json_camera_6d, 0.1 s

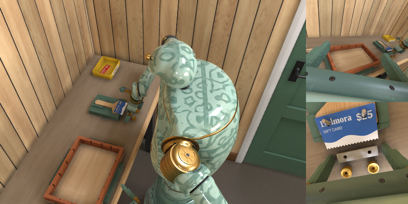R -124 55 1638, -29 56 78, 28 -73 63, 102. L -148 333 1048, -63 -48 61, 77 -50 40, 110. Base. Camera 2138, 1 -66 -75
{"right": {"position": [-0.124, 0.055, 1.638], "rotation": [-0.917, -0.396, -0.056, 0.277, -0.729, 0.626], "gripper": 0.102}, "left": {"position": [-0.148, 0.333, 1.048], "rotation": [-0.112, -0.721, -0.684, 0.770, -0.498, 0.399], "gripper": 0.110}, "base": [0.000, 0.000, 0.000]}

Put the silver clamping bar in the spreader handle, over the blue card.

{"right": {"position": [-0.123, 0.056, 1.639], "rotation": [-0.916, -0.396, -0.056, 0.277, -0.729, 0.626], "gripper": 0.062}, "left": {"position": [-0.148, 0.333, 1.048], "rotation": [-0.112, -0.721, -0.684, 0.770, -0.498, 0.399], "gripper": 0.110}, "base": [0.000, 0.000, 0.000]}
